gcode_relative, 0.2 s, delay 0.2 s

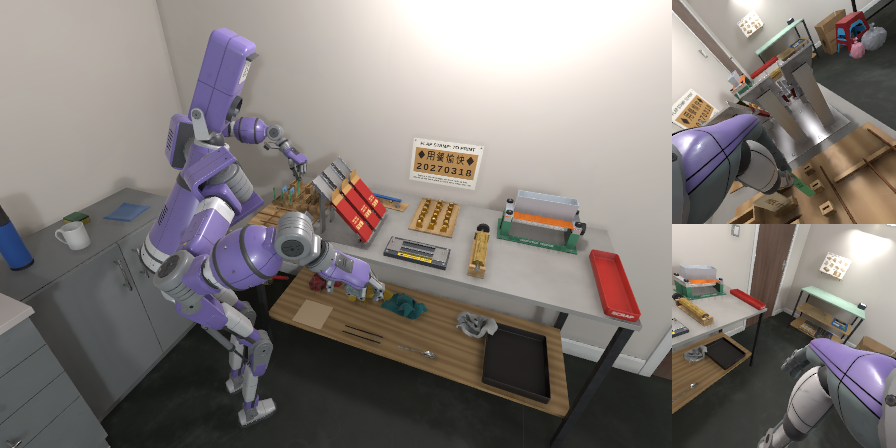R 176 -617 321, 17 19 -97, 76 -65 1, 88, tips 15 -5 124, 24 98 126, 6 98 125, -10 40 66. L 462 254 182, 2 -2 -100, -58 82 -2, 0, tips 15 -41 124, 16 -54 126, 7 -44 69, -10 -40 60. Base. Camera -164 -1110 881, 44 72 -54, 85 -52 -1

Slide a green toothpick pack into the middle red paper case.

T1 G91 G1 X0.0 Y0.0 Z0.0 A0.0 B0.0 C0.0 S88.0
T2 G91 G1 X10.1 Y-22.2 Z48.6 A-5.1 B-3.7 C0.2 S0.0
T2 M100 (middle) 0.0 0.0 -1.0
